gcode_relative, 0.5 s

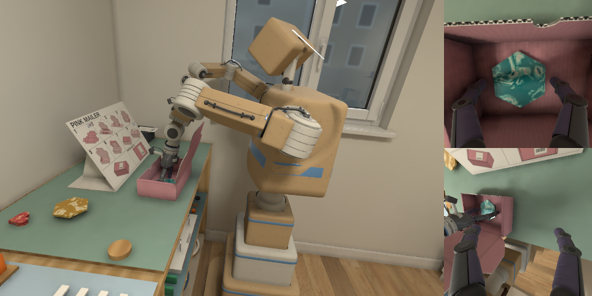R 458 -212 189, 9 42 -90, 0 -91 -42, 126, tips 0 -75 146, 0 74 147. L 450 33 30, 18 0 -98, -3 -100 0, 113, tips 0 65 146, 0 -65 147. Base. Camera 181 823 530, 5 -93 -37, -99 -9 8

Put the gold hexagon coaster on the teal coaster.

T2 G91 G1 X-0.5 Y0.2 Z38.8 A0.0 B0.0 C0.0 S106.7
T2 M100 (thumb) 0.0 -1.1 -0.8
T2 M100 (index) 0.0 0.8 -0.8
